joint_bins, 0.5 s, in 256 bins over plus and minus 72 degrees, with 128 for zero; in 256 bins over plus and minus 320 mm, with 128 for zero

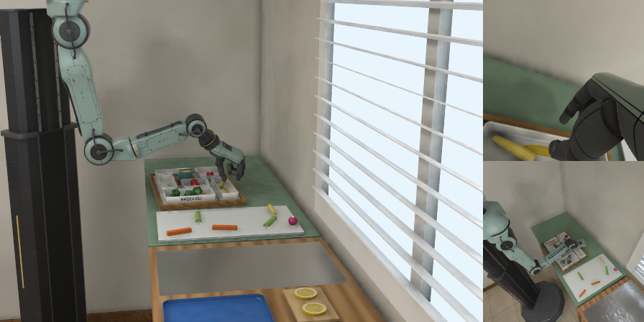R joints -44 4 104 10 -69 14, 418 425 79, -18 26 -95, 81 58 0, 18, tips 19 31 149, 21 81 150, 8 54 86, -13 48 79. Torso joints 767. Base. Camera 1802 -1480 743, -56 79 -25, 82 57 0

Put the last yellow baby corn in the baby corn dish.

149 149 104 132 125 92 39 128 128 128 128 128 128 128 127 129 128 128 128 128 128 128 128
